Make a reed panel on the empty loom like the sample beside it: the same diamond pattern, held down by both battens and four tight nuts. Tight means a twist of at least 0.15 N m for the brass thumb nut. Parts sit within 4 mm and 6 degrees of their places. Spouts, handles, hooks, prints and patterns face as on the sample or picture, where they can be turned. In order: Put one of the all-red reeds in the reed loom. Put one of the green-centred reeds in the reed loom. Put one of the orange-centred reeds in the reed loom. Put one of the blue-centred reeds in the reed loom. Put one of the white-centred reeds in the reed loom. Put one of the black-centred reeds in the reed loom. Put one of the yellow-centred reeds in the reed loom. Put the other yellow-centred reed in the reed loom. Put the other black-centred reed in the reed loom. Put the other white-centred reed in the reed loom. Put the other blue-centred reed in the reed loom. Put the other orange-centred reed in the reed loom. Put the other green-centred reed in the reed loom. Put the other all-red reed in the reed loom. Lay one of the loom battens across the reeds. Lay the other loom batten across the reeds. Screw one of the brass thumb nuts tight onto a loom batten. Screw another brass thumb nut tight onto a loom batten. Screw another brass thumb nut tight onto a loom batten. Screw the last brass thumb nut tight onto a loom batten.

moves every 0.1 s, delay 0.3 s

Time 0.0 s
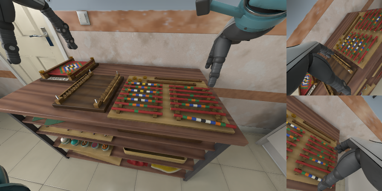C539 R549531317500600500542500591096t515488623i521606624m504606625e594503249 L446514310500600500458500409096t515512623i521394624m504394625e385518291 E525539

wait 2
R500501500
Re500498499 L500501500e497498497
Le496497496
R500500500e500494497 Le495496495
Re500494498 Le494496494
Re500493497 L501501501e494494493
Re500492496 Le493493491
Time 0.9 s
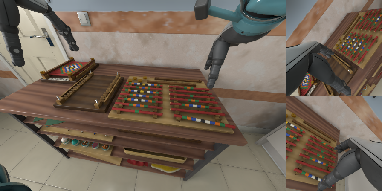C539 R550534318500600500542500591096t515488623i521606624m504606625e594504250 L446516311500600500458500409096t515512623i521394624m504394625e384519291 E525539

R500501500e500492497 Le492493491
Re500490496 Le491492490
Re499488495 Le491490489
Re499488495 L499501500e491490488
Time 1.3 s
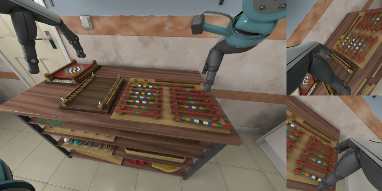C539 R551539321500600500542500591096t515488623i521606624m504606625e595506251 L448522314500600500458500409096t515512623i521394624m504394625e383522291 E525539

Re499489496 Le491489488
Re499488496 Le491488487
Re498487495 Le491487487
Re498487495 Le492486487
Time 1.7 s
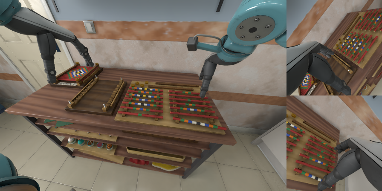C539 R553549325500600500542500591096t515488623i521606624m504606625e597510254 L450532318500600500458500409096t515512623i521394624m504394625e381527290 E525539

Re498487496 Le492486487
Re497487496 Le493486488
Re497488496 Le493486489
Re497489497 Le494485489
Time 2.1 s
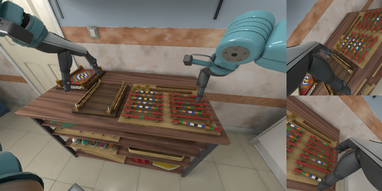C539 R555559330500600500542500591096t515488623i521606624m504606625e598515257 L452542323500600500458500409096t515512623i521394624m504394625e380531289 E525539

Re497488497 Le494485489
Re497488497 Le495485490
Re497490497 Le495486491
R500499500e498491498 L500499500e496487492
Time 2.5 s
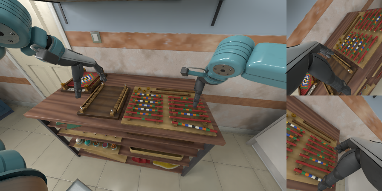C539 R557569334500600500542500591096t515488623i521606624m504606625e599520259 L454552327500600500458500409096t515512623i521394624m504394625e379535289 E525539

Re498491498 Le497488493
Re498492498 Le497489494
Re498494498 Le498490495
R500499500e498494499 Le498492496
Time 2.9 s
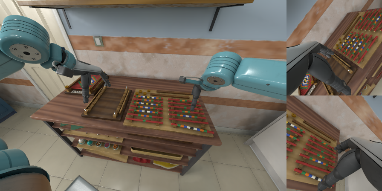C539 R558577337500600500542500591096t515488623i521606624m504606625e599524261 L455559330500600500458500409096t515512623i521394624m504394625e379537288 E525539

Re499495499 L500499499e499494497
L500499499e498495498
hold
hold
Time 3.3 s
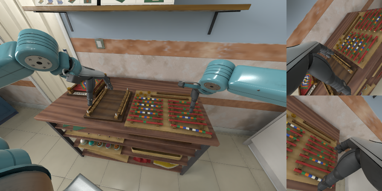C539 R559582338500600500542500591096t515488623i521606624m504606625e599526262 L456564332500600500458500409096t515512623i521394624m504394625e379539288 E525539

hold
hold
hold
B501504503
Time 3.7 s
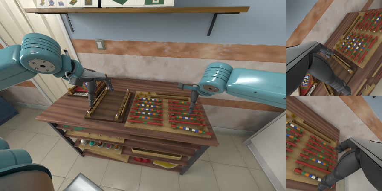C539 R559583339500600500542500591096t515488623i521606624m504606625e599527263 L456565332500600500458500409096t515512623i521394624m504394625e379539288 E525539

B502513508
B504524514
L497501502 B505534521
B506543527
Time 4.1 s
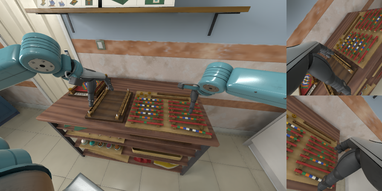C539 R559583339500600500542500591096t515488623i521606624m504606625e598527263 L456565332500600500458500409096t515512623i521394624m504394625e378539289 E525539

B507551532
B508558536
B508562538
B508565540
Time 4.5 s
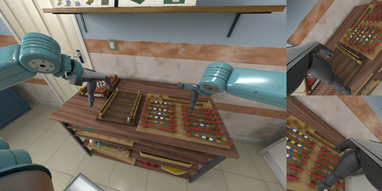C539 R559583339500600500542500591096t515488623i521606624m504606625e599527263 L456565332500600500458500409096t515512623i521394624m504394625e378539289 E525539

B509566541
B509565540
B508562539
B507557536
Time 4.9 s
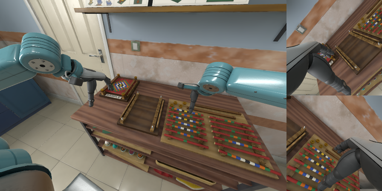C539 R559583339500600500542500591096t515488623i521606624m504606625e599527263 L456565332500600500458500409096t515512623i521394624m504394625e379539288 E525539

B507551532
B506544527
B505535522
B504525516
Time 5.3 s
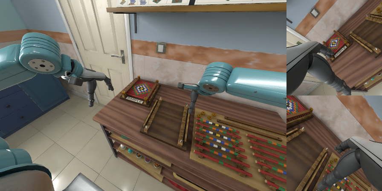C539 R560582339500600500542500591096t515488623i521606624m504606625e599527262 L456565332500600500458500409096t515512623i521394624m504394625e379539288 E525539

B502515510
hold
hold
hold
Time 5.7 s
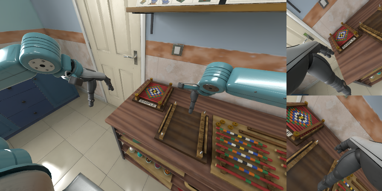C539 R560583339500600500542500591096t515488623i521606624m504606625e599527262 L456565332500600500458500409096t515512623i521394624m504394625e379539288 E525539

hold
hold
hold
hold
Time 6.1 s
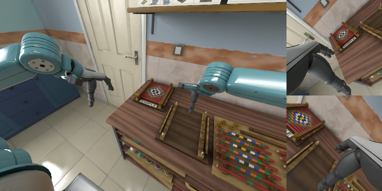C539 R559583339500600500542500591096t515488623i521606624m504606625e599527263 L456565332500600500458500409096t515512623i521394624m504394625e379539288 E525539

hold
E489500
E463501
E429502
E398503
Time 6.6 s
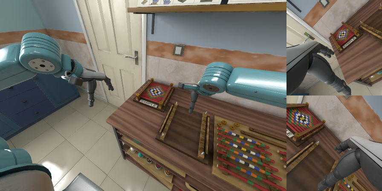C539 R558583339500600500542500591096t515488623i521606624m504606625e599527263 L455565331500600500459500409096t515512623i521394624m504394625e378539287 E525539

E379504
E375504
E387504
E415503
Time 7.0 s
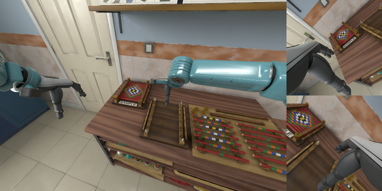C540 R514582353500600500505500600096t515488623i521606624m504606625e579526297 L421565308500600500495500400096t515512623i521394624m504394625e365539239 E504540

E450502
hold
hold
hold
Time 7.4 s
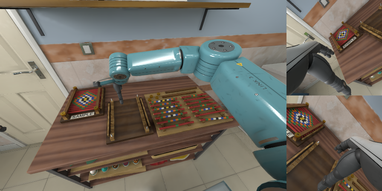C541 R463582348500600500465500594096t515488623i521606624m504606625e546526323 L396565269500600500535500406096t515512623i521394624m504394625e373538184 E480541

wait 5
Ri501500500m501500500
Ri502500500m502500500
hold
hold
Ri501500500
hold
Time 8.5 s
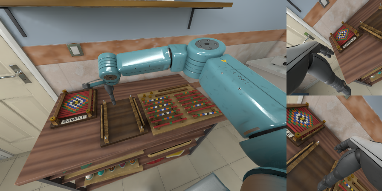C541 R460582347500600500462500593096t515488623i523605624m506606625e543526324 L395565266500600500538500407096t515512623i521394624m504394625e374538180 E478541

hold
R509502501t500503501i500493501m500496500
R519505503t500509501i500488501m500491500
R533508506501501500500t500511501i500486501m500488500
R544510507501501501500t500512500i500488500m500488500
R551512507501501501500t500511500i500489500m500488500e549505501
R553513508501501500500t500512500i500489500m500488500e550504497
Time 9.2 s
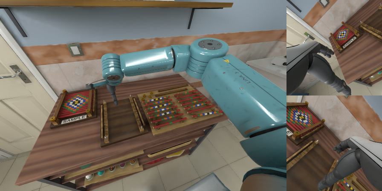C541 R465583348500600500462500593089t515494624i524596626m506600625e550527325 L395565266500600500538500407096t515512623i521394624m504394625e374538180 E478541

R553513508501501500500t500514500i500489500m501488500e551504493
R552512508502501500500t500512500i500488500m501488500
R553513508t500511500i500488500m500488500
R553513509501501500500t500510500i500494500m500488500
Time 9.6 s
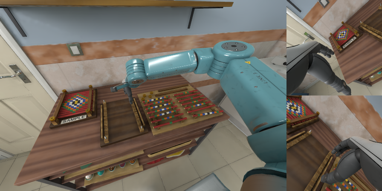C541 R486588351499600502464497593060t515508624i524582626m506585625e571529324 L395564266500600500538500407096t515512623i521394624m504394625e374538180 E478541

R553513508501501501500t500509500i500495500m500495500
R553513508t500503500m500495500
R553513508501501500500t500503500m500498500e542508473
R553512509502501500500t500506499i500496499m500495499e540507470
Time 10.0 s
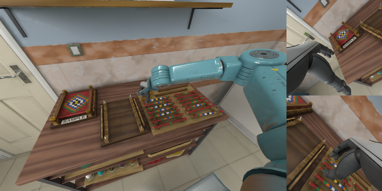C541 R508594355498600505465495594034t515521625i524570626m506571625e592534318 L395565266500600500538500407096t515512623i521394624m504394625e374538180 E478541

R553512508502501500500t500502500i500500499m500499500e537508468
R553513508502501500500i500501500e534508467
R553513508
R553512509501501501500m500501500
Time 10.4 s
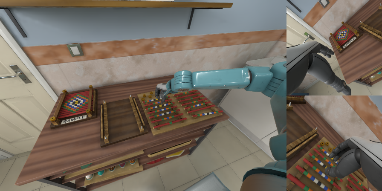C541 R530599359497600507466493594024t515527624i524566625m507567625e609538305 L395565266500600500538500407096t515512623i521394624m504394625e374538180 E478541

R553512508501501501500
R553513508502501500500
R553512508502501500500
R553513508
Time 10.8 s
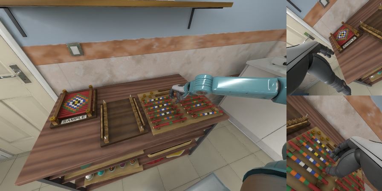C541 R552604362496600509467491594026t515526624i524568625m507567625e621541291 L395564266500600500538500407096t515512623i521394624m504394625e374538180 E478541

R553512508501501500500
R553512508502501500500
R553512509502501500500
R552514509501501500500
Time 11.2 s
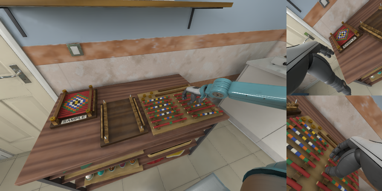C541 R574609366496599511468489594026t515526624i524568626m507568625e626542281 L395564266500600500538500407096t515512623i521394624m504394625e374538180 E478541

R546521507501501500500
R538528506
R524527504
R511522502
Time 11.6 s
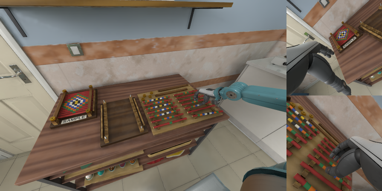C541 R596615369496599513470487594026t515526624i524568626m507568625e627543278 L395564266500600500538500407096t515512623i521394624m504394625e374538180 E478541

R503513500
R500505500
hold
hold
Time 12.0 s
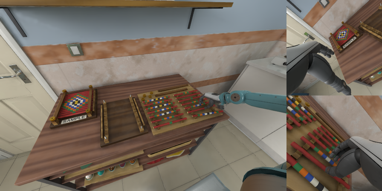C541 R605625371496599513470486594026t515526624i524568626m507568625e626543282 L395564266500600500538500407096t515512623i521394624m504394625e374538180 E478541

R500508499t500503500i500497500m500497500
R499516499t500505500i500495500m500495500
R499518499t500505500i500495500m500495500
R500514500t500505500i500494500m500495500
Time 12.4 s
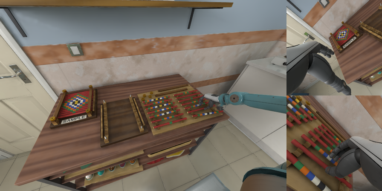C541 R605626371496599513470486594026t515526624i524568626m507568625e625544283 L395564266500600500538500407096t515512623i521394624m504394625e374538180 E478541

R501508500t500505500i500494500m500495500
R500503500t500502500i500497500m500498500
Rt501510497i499495498m500495498
R500500500t502521492i498490496m499490495
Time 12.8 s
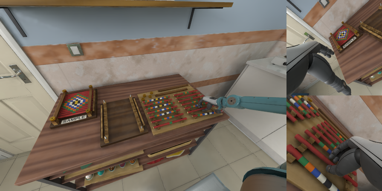C541 R605632370496599513470486594014t515532625i524562626m507562625e624545286 L395564266500600500538500407096t515512623i521394624m504394625e374538180 E478541

R500498500t503528487i498486494m499487493
R500494500t503527488m499487494
R500487500t503527487i498485494m499486493
R499479500t503527487i497485494
